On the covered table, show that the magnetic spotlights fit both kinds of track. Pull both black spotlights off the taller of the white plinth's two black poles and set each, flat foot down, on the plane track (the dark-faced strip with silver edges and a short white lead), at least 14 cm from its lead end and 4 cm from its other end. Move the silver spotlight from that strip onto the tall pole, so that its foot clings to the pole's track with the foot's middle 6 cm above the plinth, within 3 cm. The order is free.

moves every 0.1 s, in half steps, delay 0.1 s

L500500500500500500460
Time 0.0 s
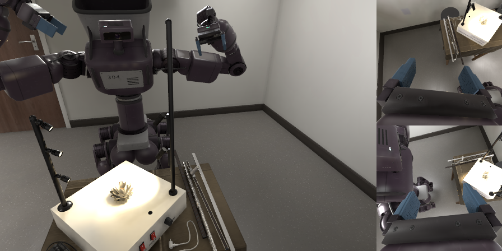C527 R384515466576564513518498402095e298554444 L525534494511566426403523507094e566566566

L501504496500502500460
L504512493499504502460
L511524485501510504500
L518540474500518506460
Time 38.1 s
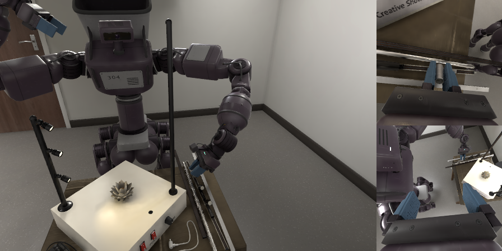C527 R384515466576564513518498402095e298554444 L503640423436576493478491597018e556559497

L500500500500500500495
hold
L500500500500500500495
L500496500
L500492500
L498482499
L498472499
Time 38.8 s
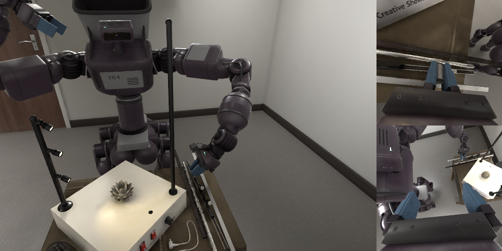C527 R384515466576564513518498402095e298554444 L503639423436576493478491597014e556558497

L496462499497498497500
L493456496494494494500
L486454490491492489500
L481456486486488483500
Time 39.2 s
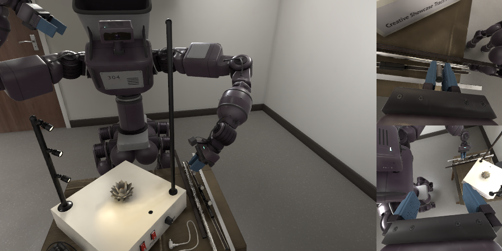C527 R384515466576564513518498402095e298554444 L502631423438578489475494597016e558552499

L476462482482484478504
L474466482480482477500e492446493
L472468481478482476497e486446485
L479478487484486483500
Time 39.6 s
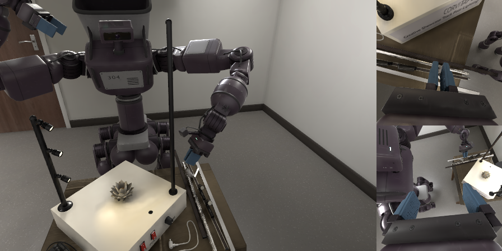C527 R384515466576564513518498402095e298554444 L498624420450583475467508594009e557545499

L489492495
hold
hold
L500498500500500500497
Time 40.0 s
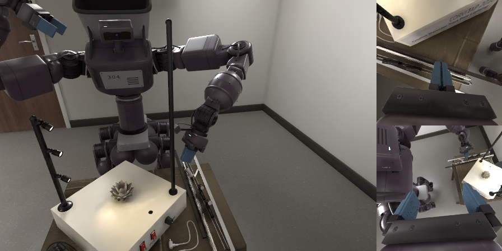C527 R384515466576564513518498402095e298554444 L495622418458585467462517591002e556540497

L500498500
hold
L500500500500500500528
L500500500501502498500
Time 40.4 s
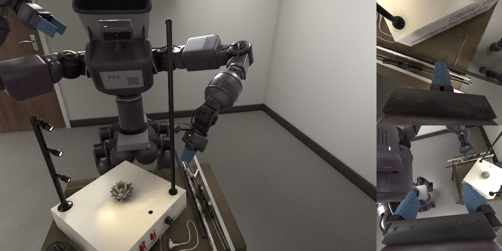C527 R384515466576564513518498402095e298554444 L495621418458585467462517591000e556540497

L501502503502504494500
L501506504502506486500
L500508506504508480500
L500508508506512475500
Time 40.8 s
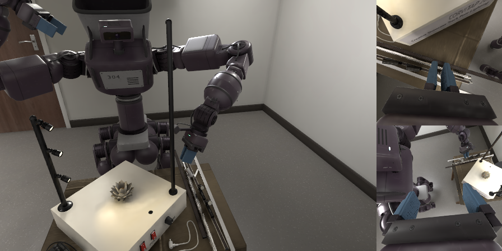C527 R384515466576564513518498402095e298554444 L495622418463587469466518592026e555539496

L501510511508516469500
L503512511509518465500
L503512511509518463500
L503510511509518463500e473484465
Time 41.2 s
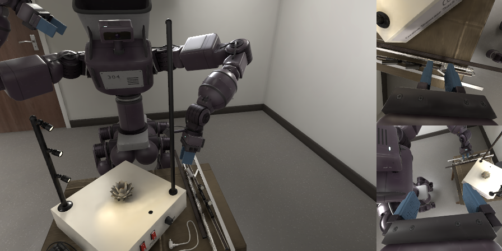C527 R384515466576564513518498402095e298554444 L496624420477594476478519596028e552537492

L503510511507518463500e469482463
L503510509507518463500
L503510509509516463500
L503512509509516463500
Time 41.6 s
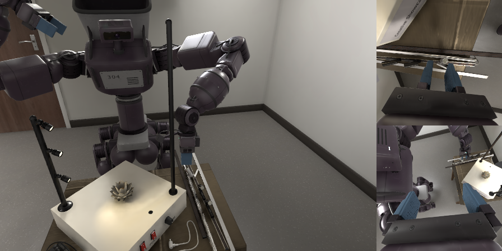C527 R384515466576564513518498402095e298554445 L496626422500599483495517598028e546535485

L504512508509518465500
L504512508507518464500
L505510506507516464500
L505512506507514471500
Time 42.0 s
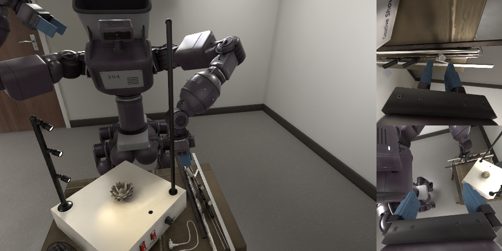C527 R384515466576564513518498402095e298554445 L497628424523597487510511599028e540534477

L505512504507512477500e469498472
L503508503505508483500
L499504502502506488500
hold
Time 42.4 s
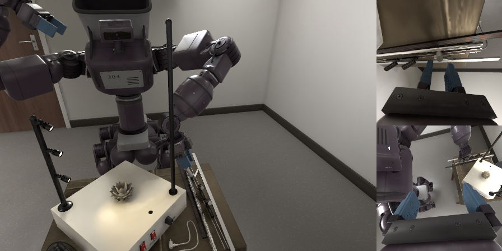C527 R384515466576564513518498402095e298554444 L498631425539591489520503598028e533534471

L502502501
hold
L500500500
hold
hold
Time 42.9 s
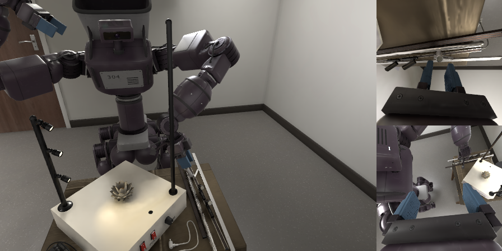C527 R384515466576564513518498402095e298554444 L498631425540591488521503598028e533534471

L501506498
L503512497
L506522495499498502500
L508526496
L509528497
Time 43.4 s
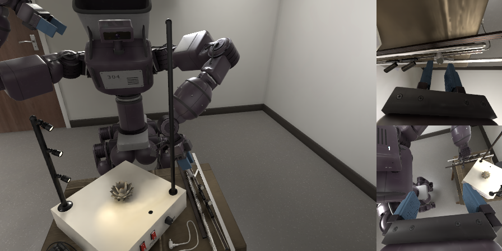C527 R384515466576564513518498402095e298554444 L498633424540591488521503598028e533535470

L509524497
L509520497
L509518499
L507514498
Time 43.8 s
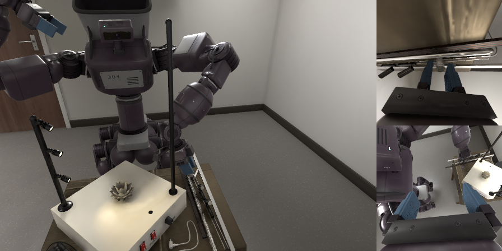C527 R384515466576564513518498402095e298554444 L500638424540591488520504598028e533539470

L504510499
hold
L500502500
hold
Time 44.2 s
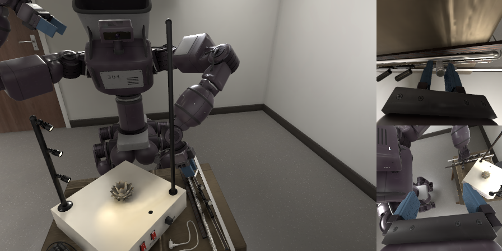C527 R384515466576564513518498402095e298554444 L501640423540591488520504598028e533540470

hold
hold
L500500500500500500494
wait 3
L500500500500500500494
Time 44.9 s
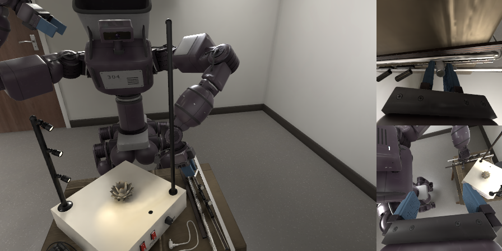C527 R384515466576564513518498402095e298554444 L501640423540591488520504598022e533540469

hold
L500500500500500500494
hold
hold
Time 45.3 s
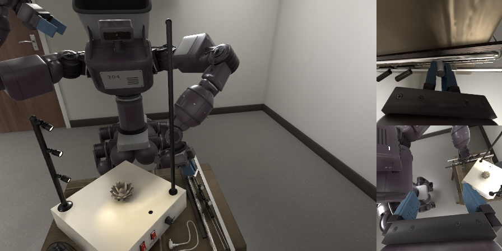C527 R384515466576564513518498402095e298554444 L501640423540591488520504598014e533540469

hold
L500498500500500500495
L500492500
L500482500
L500470500
L497462497496498501500
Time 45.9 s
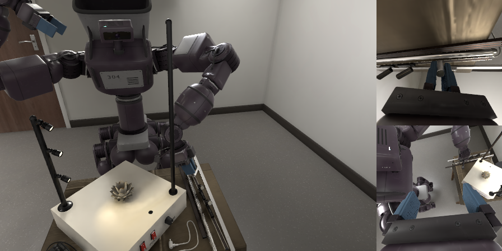C527 R384515466576564513518498402095e298554444 L501638423540591488520504598014e534539470

L492456493489498501500e505470510
L486454490481496500500
L481456488475494501500
L476460484470490501500
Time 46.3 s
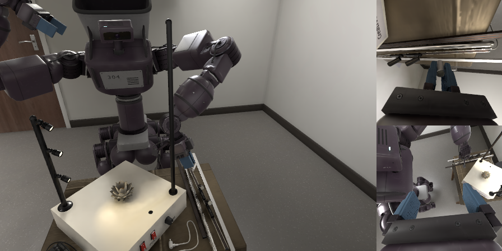C527 R384515466576564513518498402095e298554444 L499629422540590481518513597014e535534472

L472464483466490502500
L469466480461490503500
L467468479460490502500
L467468479462490501500
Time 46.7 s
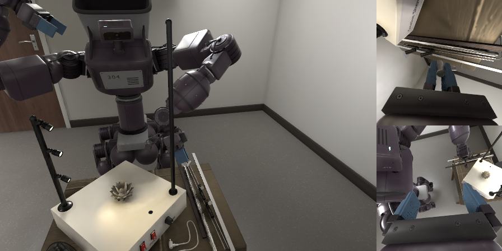C527 R384515466576564513518498402095e298554444 L493622418540583462511537592014e535532473

L464468481462490501500e480498483
L465468479462490501500
L467468477460490500500
L468468475462490501500
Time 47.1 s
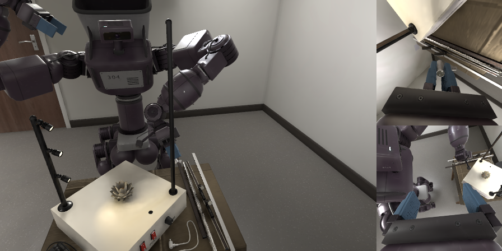C527 R384515466576564513518498402095e298554444 L486615414543571444504560580014e532532470

L468470475462490501500
L467470473462488501500
L472472470460488500500
L473474466460490500500e464512474
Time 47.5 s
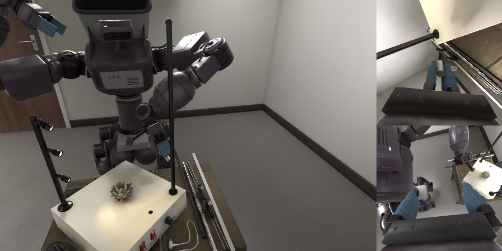C527 R384515466576564513518498402095e298554444 L480609409548555431498579561014e527534465

L476474463460490500500e462512474
L477474459462488501500e462516476
L482478457462488501500e460516475
L486482456462490501500e449504474
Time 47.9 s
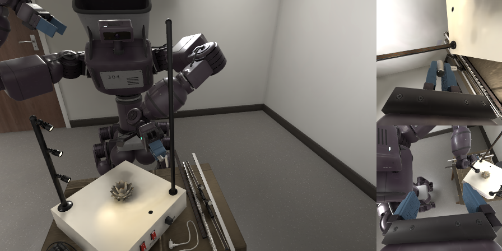C527 R384515466576564513518498402095e298554444 L475604401553535423493593537014e519537460

L491486455465490499500e445494475
L495490455471492499500e446490477
L501496463477494499500e457496483
L504502472485496500500
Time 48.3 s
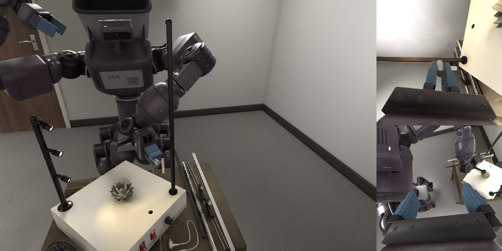C527 R384515466576564513518498402095e298554444 L474601391559515420492599513014e507537454

L503502482
L503502490497498501500
hold
L501502498500500500500
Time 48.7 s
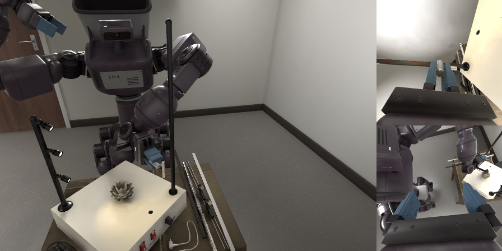C527 R384515466576564513518498402095e298554444 L474601389560513421491599509014e506538454

hold
hold
L502500501500502500509
L504502499
L505502497498502499500
